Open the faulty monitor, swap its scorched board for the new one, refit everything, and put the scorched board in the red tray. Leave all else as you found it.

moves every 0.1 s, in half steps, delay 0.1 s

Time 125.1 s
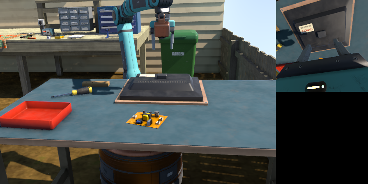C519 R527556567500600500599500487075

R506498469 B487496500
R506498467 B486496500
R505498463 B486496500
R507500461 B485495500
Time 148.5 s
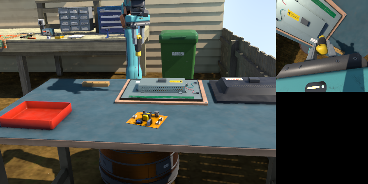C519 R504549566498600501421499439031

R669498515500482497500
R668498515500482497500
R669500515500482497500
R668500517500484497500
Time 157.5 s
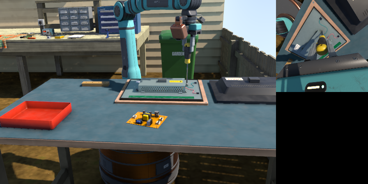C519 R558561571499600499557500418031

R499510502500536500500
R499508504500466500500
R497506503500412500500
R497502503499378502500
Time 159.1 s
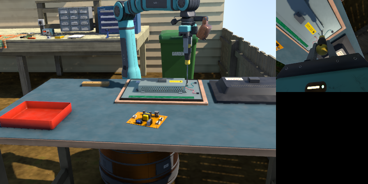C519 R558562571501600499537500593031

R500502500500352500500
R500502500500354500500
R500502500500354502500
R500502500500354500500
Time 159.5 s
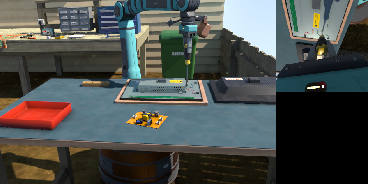C519 R558562571501600500459500591031

R500502500500352500500
R500502500502352501500
R501502502501352502500
R501502502501354502500
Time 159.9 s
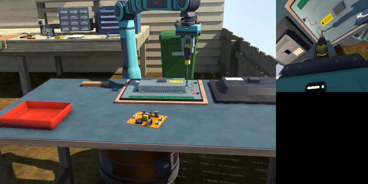C519 R558562570501600501406500534031

R501502504500360500500
R500502502500398500500
R500502502500440502500
hold
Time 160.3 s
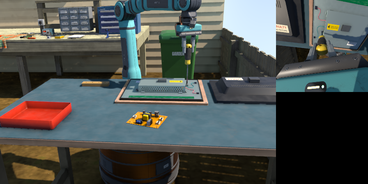C519 R558562570500600501405501467031

hold
R497502503
hold
R497500503500500500500
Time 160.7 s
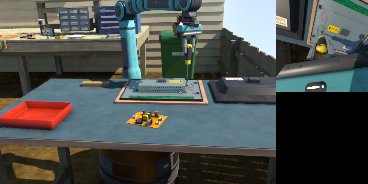C519 R559562570500600501408500461031

R497494503500508500500
R497488501499520502500
R497486503499558502500
R497488503499596502500
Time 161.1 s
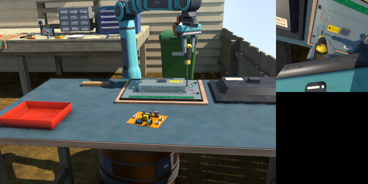C519 R558562570500600501406500467031

R497492503500626500500
R498496502500638498500
R496496502500642498500
R497498503500644498500
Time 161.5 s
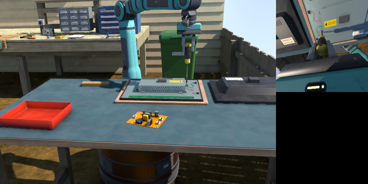C519 R558561570500600501405500532031

R497498503500644500500
R498498504500644500500
R497498503500644500500
R498496503498646499500
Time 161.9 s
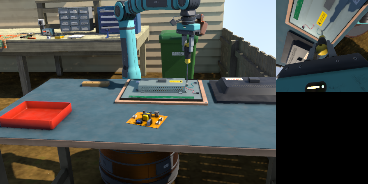C519 R558561570501600501456500590031

R499496504498646499500
R499498506498646500500
R498498506500644500500
R499498504500644500500
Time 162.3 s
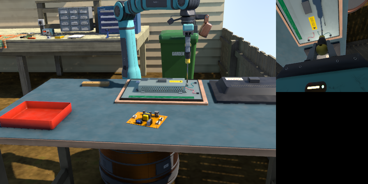C519 R558561571502600499534500594031

R500496504500644500500
R501498504498646501500
R502498504499646501500
R501498503500646500500
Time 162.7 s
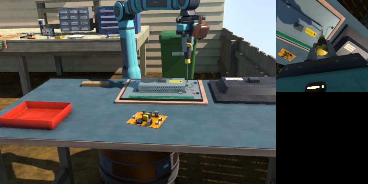C519 R558561571501600499591500542031

R501498503500646500500
R500496502500644500500
R500496502500644500500
R501498502498644501500
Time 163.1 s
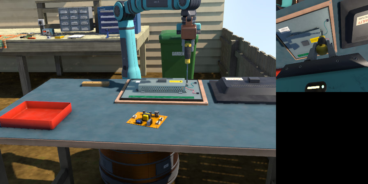C519 R558561571500600499593500465031

R501498502498646501500
R501500502500638500500
R500504500500594500500
R500508500500536500500
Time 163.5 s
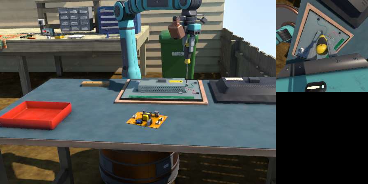C519 R559561571499600499542500409031

R499508502500466500500
R497506503500412500500
R497502503500378500500
R496502503500362500500
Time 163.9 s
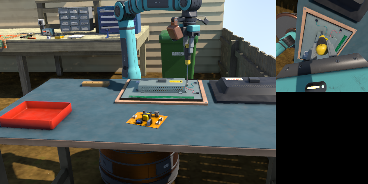C519 R559562571499600499556500417031

R497502503499356502500
R497502503498354501500
R496502502498352501500
R496502501500352500500
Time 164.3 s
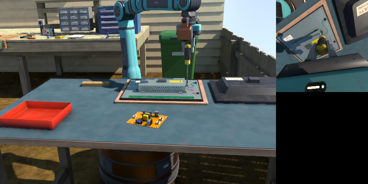C519 R558562571500600499598500480031

R496502500500352500500
R496502502500354500500
R496502501500354500500
R497502501500354500500
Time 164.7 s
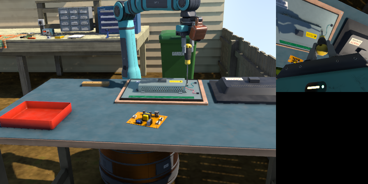C519 R558562571501600499583500556031

R497502500500354500500
R497502500500354500500
R498502501500352500500
R500502500500352500500
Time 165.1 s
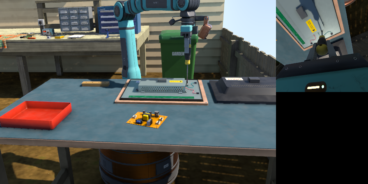C519 R558562571502600500518500598031

R500502500500352502500
R500502500500354500500
R500502500500354500500
R500502500500354500500
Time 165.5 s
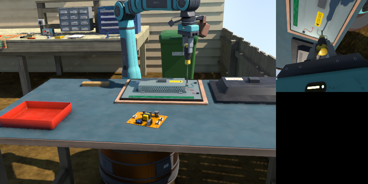C519 R558562570501600501442500581031

R502502501500354500500
R501502502501352502500
R501502502500352500500
R501502502500360500500
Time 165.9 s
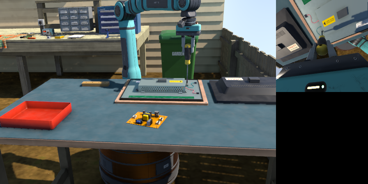C519 R558562570500600501401500515031

R500502502500398500500
R500502502500440502500
hold
hold
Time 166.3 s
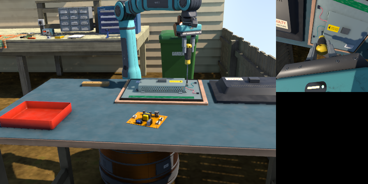C519 R559562570500600502407500463031

hold
hold
R497494503500508500500
R497488503500522500500
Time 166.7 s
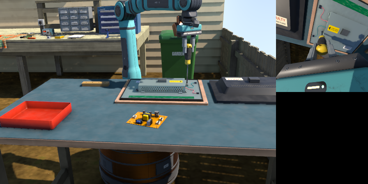C519 R559562570500600502408500461031

R497486503500558500500
R497488503499596502500
R497492503499626502500
R498496502498638500500
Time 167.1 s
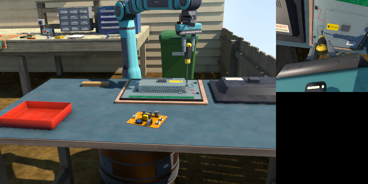C519 R558561570500600502400500494031

R496496502498642498500
R497496503500644498500
R497498503499646498500
R498498504500646500500
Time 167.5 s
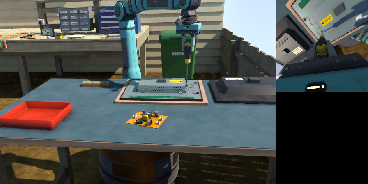C519 R558561570501600501425500566031

R497498503500644500500
R497498505498644499500
R499498504498644499500
R497498506498646500500
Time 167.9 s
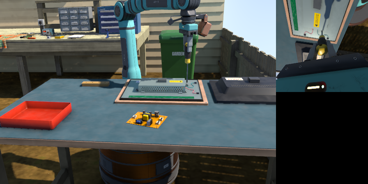C519 R558561571501600500494500600031

R498496504500646500500
R499496504500646500500
R500496504500644500500
R501498504500644500500
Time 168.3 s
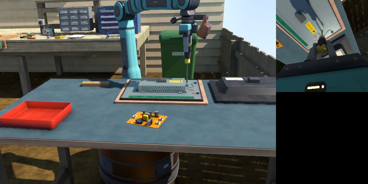C519 R558561571501600499567500574031

R502498504499644499500
R502498504498646499500
R501498503500646500500
R502498502500646500500
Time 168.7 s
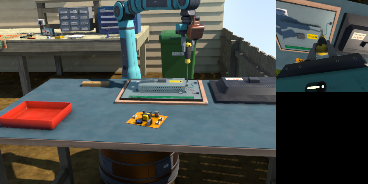C519 R558561571500600498600500504031

R500498502500646502500
R501498502501644502500
R501498502500644500500
R500498500500636500500
